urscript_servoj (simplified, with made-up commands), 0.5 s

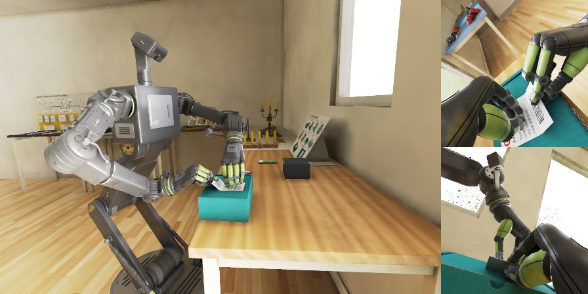R joints 56 56 -119 116 -82 -76 148, 426 -139 100, 78 50 -37, 44 -3 90, 0, tips 16 36 125, 18 49 125, 6 45 64, -10 42 57, -22 41 52. L joints 70 9 -79 81 73 -57 -7, 474 -124 90, 1 -1 -100, -25 97 -1, 5, tips 18 -37 124, 21 -56 125, 4 -57 125, -13 -58 122, -27 -59 109. Torso joints 398. Base. Camera 785 -818 360, -43 88 -18, 90 43 -4
right: servoj([0.9828, 0.9713, -2.0818, 2.0220, -1.4253, -1.3249, 2.5862])
right: rq_move(255)
right: set_thumb([0.016, 0.036, 0.125])
right: set_index([0.018, 0.049, 0.125])
right: set_middle([0.006, 0.045, 0.064])
right: set_ring([-0.010, 0.042, 0.057])
right: set_little([-0.022, 0.041, 0.052])
left: servoj([1.2181, 0.1600, -1.3746, 1.4209, 1.2713, -0.9950, -0.1205])
left: rq_move(243)
left: set_thumb([0.018, -0.037, 0.124])
left: set_index([0.021, -0.056, 0.125])
left: set_middle([0.004, -0.057, 0.125])
left: set_ring([-0.013, -0.058, 0.122])
left: set_little([-0.027, -0.059, 0.109])
set_torso([0.398])
set_base([0.000, 0.000, 0.0000])

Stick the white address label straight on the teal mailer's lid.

right: servoj([0.9835, 0.9724, -2.0817, 2.0211, -1.4248, -1.3238, 2.5882])
right: rq_move(210)
right: set_thumb([0.016, 0.021, 0.123])
right: set_index([0.016, 0.064, 0.125])
right: set_middle([0.006, 0.045, 0.070])
right: set_ring([-0.010, 0.041, 0.061])
right: set_little([-0.022, 0.040, 0.055])
left: servoj([1.2047, 0.1609, -1.3835, 1.4173, 1.2687, -0.9906, -0.1249])
left: rq_move(255)
left: set_thumb([0.016, -0.048, 0.120])
left: set_index([0.021, -0.051, 0.123])
left: set_middle([0.004, -0.054, 0.124])
set_base([0.000, 0.000, 0.0004])
